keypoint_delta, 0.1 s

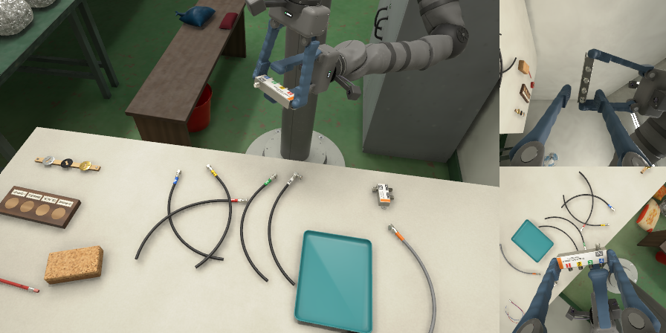R 42 456 561, -21 96 -18, -65 0 76, 96. L 38 471 591, -74 -26 -62, 20 -97 17, 50. Camera 753, -3 78 62, 100 4 0

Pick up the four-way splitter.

R515505511492501509505499494 L500500500
